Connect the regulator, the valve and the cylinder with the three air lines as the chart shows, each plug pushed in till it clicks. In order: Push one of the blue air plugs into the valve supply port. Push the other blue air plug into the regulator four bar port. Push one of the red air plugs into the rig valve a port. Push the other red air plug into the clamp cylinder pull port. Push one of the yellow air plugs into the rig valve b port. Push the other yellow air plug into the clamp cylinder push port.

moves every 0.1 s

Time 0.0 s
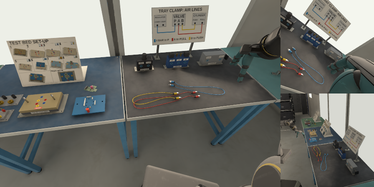C547 R585571347500600500524500597081t513490603i518589604m503590605e547547254 E514547

R501500500
E490501
E465502
E433504
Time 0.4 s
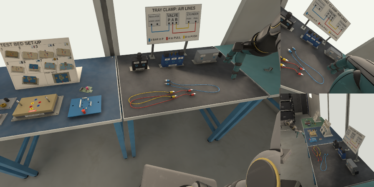C547 R579571347500600500521500598081t513490603i518589604m503590605e543547253 E510548

R500500501 E411505
E409506
E431504
hold
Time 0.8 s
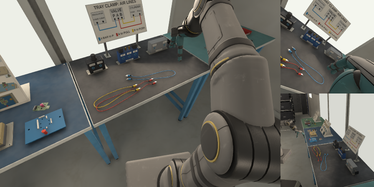C549 R536571365500600500486500599081t513490603i518589604m503590605e535547264 E490549

hold
hold
hold
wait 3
R501502501
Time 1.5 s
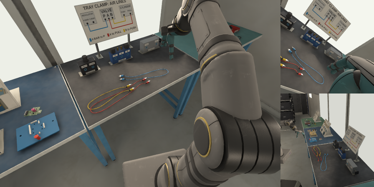C549 R529570369500600500479500598081t513490603i518589604m503590605e535546269 E488549

R501508501e500508500
R501517501e500517500
R500526501e500525499
R500532501e500528499
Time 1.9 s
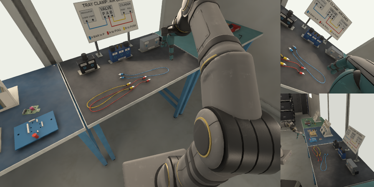C549 R527572371500600500479500598081t513490603i518589604m503590605e533546271 E488549

R500533500e500528499
R501532500e500528499
R500529500e500528499
R500527501e500528500
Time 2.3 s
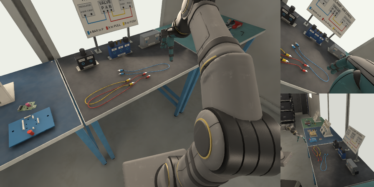C549 R521574369500600500480500598081t513490603i518589604m503590605e527546269 E488549

R500527501e500528501
R501524501e500528501
R501518501e500525502
hold
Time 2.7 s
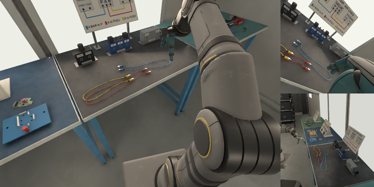C548 R527575367500600500479500598081t513490603i518589604m503590605e533549267 E488549

hold
hold
hold
hold
B503498502
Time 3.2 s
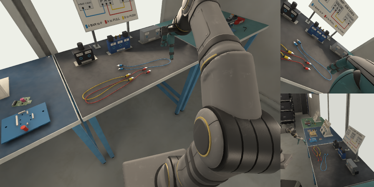C548 R527573367500600500479500598081t513490603i518589604m503590605e533549267 E488549

B510494506
B518489510
B526484514
B533480519
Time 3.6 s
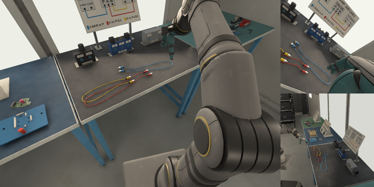C549 R529572371500600500478500598081t513490603i518589604m503590605e535548270 E488549

B540476523
B546472526
B552469528
B556467531
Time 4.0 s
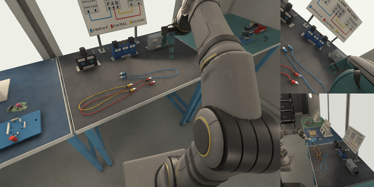C549 R527571372500600500479500598081t513490603i518589604m503590605e532547269 E488549

B559465533
B561464535
B563463535
B563463535
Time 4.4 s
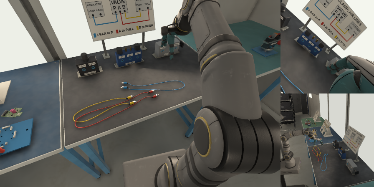C549 R528570373500600500479500598081t513490603i518589604m503590605e534545270 E488549

B562464535
B560465534
R499500500 B557466532
B552469529
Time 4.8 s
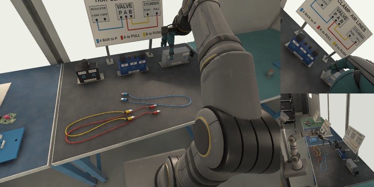C550 R531574370500600500478500598081t513490603i518589604m503590605e537549267 E488549

B547472527
B541475524
B535479520
B528483515
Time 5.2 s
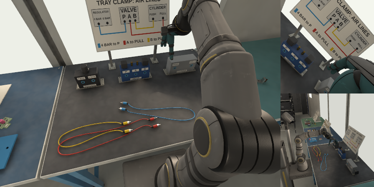C549 R523567372500600500479500598081t513490603i518589604m503590605e529543271 E488549

B520488511
B512492507
hold
hold
